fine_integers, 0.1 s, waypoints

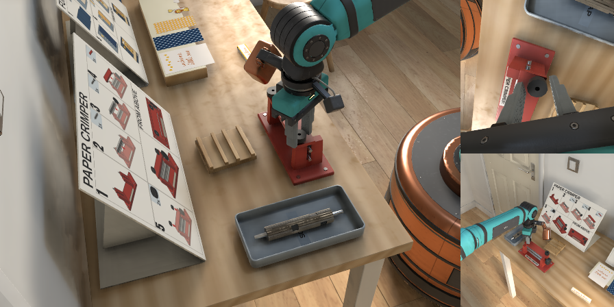R 705 -6 102, -1 0 -100, 92 39 0, 36. Camera 1067 576 765, -24 -65 -72, -91 42 -7
70485,-615,10229,-17288,-26149,1,3648

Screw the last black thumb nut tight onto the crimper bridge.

70445,-533,10187,-5785,-30850,54,3648
